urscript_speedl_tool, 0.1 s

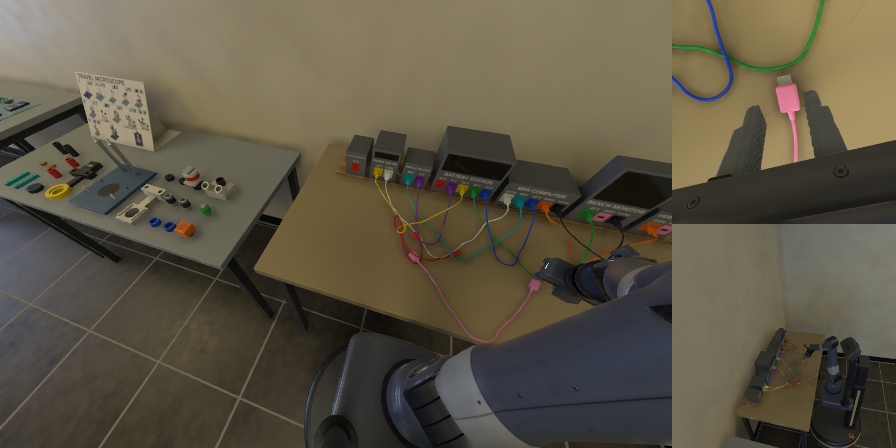R 530 530 229, 30 87 39, 79 0 -61, 34. Base. Camera 593, 0 79 61, 100 0 0

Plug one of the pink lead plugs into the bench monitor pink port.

speedl(in_tool([0.000, 0.000, 0.010, -0.02, 0.01, 0.00]), a=5)
rq_move(176)
set_base([0.000, 0.000, 0.00])
